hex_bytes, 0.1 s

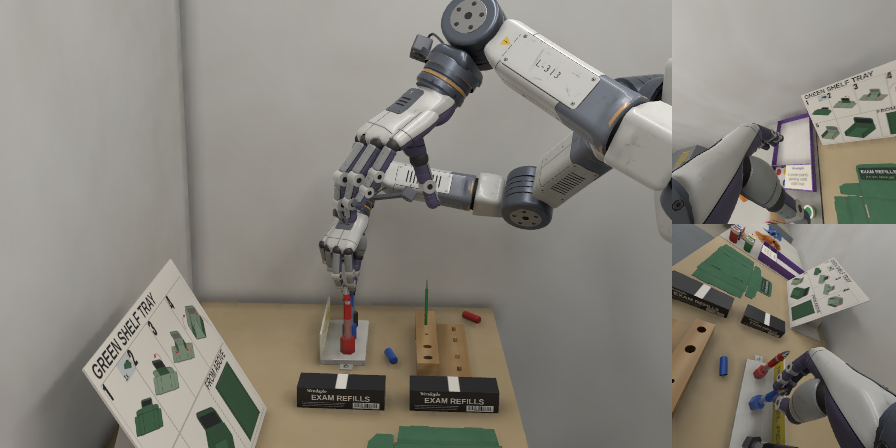R 26 592 1674, 1 100 1, -45 1 -89, 4, tips 15 36 124, 24 55 126, 6 56 125, -10 40 59, -21 40 53. L 60 266 1033, 0 100 0, 92 0 40, 96, tips 15 12 123, 21 -106 124, 4 -106 125, -13 -107 122, -28 -104 102. Base. Camera 718, 0 27 96, 100 0 0

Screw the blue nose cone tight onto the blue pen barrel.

805800800808807AB7FFF800800800800800800800800800800800800800800800800800800800800800000800800800800800800800800800800800800800800800800800800
